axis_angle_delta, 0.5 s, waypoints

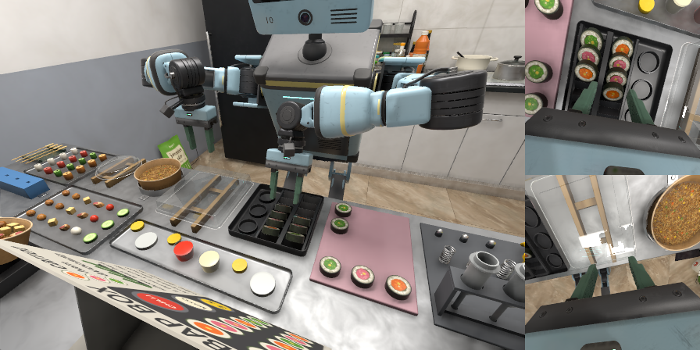R 412 -261 953, 1 0 -100, 0 -100 0, 56. L 456 16 868, 39 1 -92, 1 -100 0, 53. Base. Camera 948 187 1273, -76 -36 -54, -40 92 -5

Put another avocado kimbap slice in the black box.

right position: 0.0 0.0 0.0
left position: 1.2 12.4 -0.1; rotation: -0.02 1.00 0.00 31.7; gripper: 5.3
base: 0.0 0.0 0.0
